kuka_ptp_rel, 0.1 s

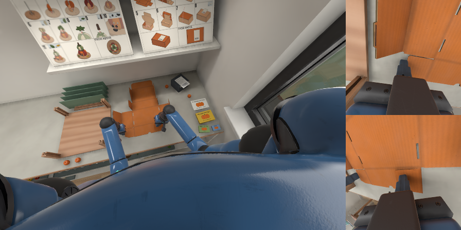R joints -23 2 94 21 -83 23, 433 23 21, 6 42 -91, 1 -91 -42, 0. L joints 11 -2 101 1 -94 -10, 430 280 14, 8 0 -100, 2 -100 0, 0. Torso joints 725. Base. Camera 88 -15 830, 44 -11 -89, -23 -97 0

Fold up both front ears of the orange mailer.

L: PTP_REL {A1 0.60, A2 0.16, A3 1.05, A4 1.22, A5 -1.49, A6 -0.44}
